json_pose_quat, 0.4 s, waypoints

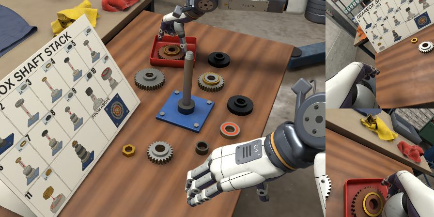R 728 -524 791, 4 6 -100, 82 -57 0, 68, tips 15 -10 124, 15 101 125, 6 44 74, -10 41 64, -22 40 58. L 543 121 929, 0 0 -100, -100 0 0, 96, tips 15 12 123, 21 -106 124, 4 -106 125, -13 -107 122, -28 -104 102. Base. Camera 600 469 1435, 11 -72 -69, -99 -16 0
{"right": {"position": [0.728, -0.524, 0.791], "rotation": [0.015, -0.886, -0.463, -0.031], "gripper": 0.068, "thumb": [0.015, -0.010, 0.124], "index": [0.015, 0.101, 0.125], "middle": [0.006, 0.044, 0.074], "ring": [-0.010, 0.041, 0.064], "little": [-0.022, 0.040, 0.058]}, "left": {"position": [0.543, 0.121, 0.929], "rotation": [0.000, 0.707, -0.707, 0.000], "gripper": 0.096, "thumb": [0.015, 0.012, 0.123], "index": [0.021, -0.106, 0.124], "middle": [0.004, -0.106, 0.125], "ring": [-0.013, -0.107, 0.122], "little": [-0.028, -0.104, 0.102]}, "base": [0.000, 0.000, 0.000]}

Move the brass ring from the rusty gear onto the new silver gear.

{"right": {"position": [0.730, -0.524, 0.795], "rotation": [0.000, -0.885, -0.466, -0.002], "gripper": 0.067, "index": [0.015, 0.104, 0.124], "middle": [0.006, 0.044, 0.073], "ring": [-0.010, 0.040, 0.066], "little": [-0.021, 0.039, 0.060]}}
